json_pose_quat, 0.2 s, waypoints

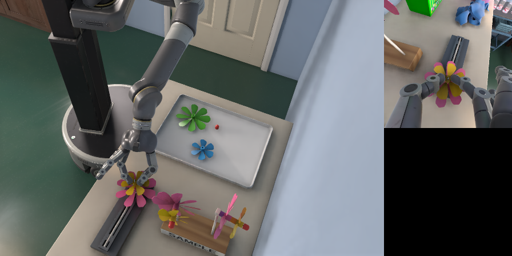R 339 -671 108, -3 -64 -77, -100 0 4, 12, tips 0 -19 176, 30 111 168, 0 17 178, -30 110 168. Camera 546 -1182 1120, -4 59 -80, 99 13 5
{"arm": {"position": [0.339, -0.671, 0.108], "rotation": [0.256, 0.671, -0.658, 0.227], "gripper": 0.012, "thumb": [0.000, -0.019, 0.176], "index": [0.030, 0.111, 0.168], "middle": [0.000, 0.017, 0.178], "ring": [-0.030, 0.110, 0.168]}}

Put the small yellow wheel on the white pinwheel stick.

{"arm": {"gripper": 0.018, "thumb": [0.000, -0.023, 0.176], "middle": [0.000, 0.021, 0.178]}}
